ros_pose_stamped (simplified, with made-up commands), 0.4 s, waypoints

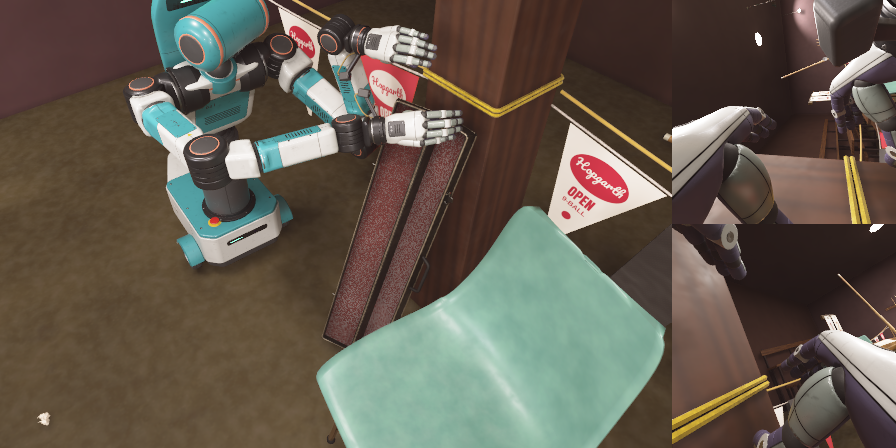R 723 309 877, 17 97 -16, 85 -6 52, 72, tips 15 4 122, 21 91 122, 4 91 123, -13 91 119, -27 91 104. L 637 308 968, 57 75 -32, -77 36 -52, 93, tips 15 25 115, 21 -118 110, 3 -119 114, -12 -120 110, -29 -115 88. Camera 1444 -438 1583, -59 37 -72, 55 83 -3
right_pose: {position: {x: 0.7231, y: 0.3093, z: 0.8772}, orientation: {x: -0.429, y: -0.631, z: -0.589, w: 0.266}}
right_gripper: {position: 0.0723}
right_thumb: {thumb_x: 0.0148, thumb_y: 0.0037, thumb_z: 0.1222}
right_index: {index_x: 0.0208, index_y: 0.0907, index_z: 0.1221}
right_middle: {middle_x: 0.0038, middle_y: 0.0913, middle_z: 0.1228}
right_ring: {ring_x: -0.0126, ring_y: 0.0911, ring_z: 0.1195}
right_little: {little_x: -0.0274, little_y: 0.0909, little_z: 0.1036}
left_pose: {position: {x: 0.6373, y: 0.3084, z: 0.9682}, orientation: {x: -0.556, y: 0.595, z: 0.097, w: 0.573}}
left_gripper: {position: 0.0931}
left_thumb: {thumb_x: 0.0145, thumb_y: 0.0251, thumb_z: 0.1154}
left_index: {index_x: 0.0214, index_y: -0.1179, index_z: 0.1102}
left_middle: {middle_x: 0.0035, middle_y: -0.1186, middle_z: 0.1142}
left_ring: {ring_x: -0.0123, ring_y: -0.1198, ring_z: 0.1105}
left_little: {little_x: -0.0289, little_y: -0.1145, little_z: 0.0882}

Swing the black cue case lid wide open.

right_pose: {position: {x: 0.7315, y: 0.3524, z: 0.8714}, orientation: {x: -0.428, y: -0.633, z: -0.589, w: 0.263}}
right_gripper: {position: 0.0721}
right_thumb: {thumb_x: 0.0149, thumb_y: 0.0045, thumb_z: 0.1222}
right_index: {index_x: 0.0207, index_y: 0.0904, index_z: 0.1221}
right_middle: {middle_x: 0.0038, middle_y: 0.0908, middle_z: 0.1227}
right_ring: {ring_x: -0.0126, ring_y: 0.0913, ring_z: 0.1195}
right_little: {little_x: -0.0274, little_y: 0.0912, little_z: 0.1038}
left_pose: {position: {x: 0.6370, y: 0.3084, z: 0.9686}, orientation: {x: -0.556, y: 0.595, z: 0.097, w: 0.573}}
left_thumb: {thumb_x: 0.0139, thumb_y: 0.0251, thumb_z: 0.1153}
left_index: {index_x: 0.0209, index_y: -0.1182, index_z: 0.1101}
left_middle: {middle_x: 0.0035, middle_y: -0.1186, middle_z: 0.1141}
left_ring: {ring_x: -0.0121, ring_y: -0.1199, ring_z: 0.1102}
left_little: {little_x: -0.0286, little_y: -0.1145, little_z: 0.0883}
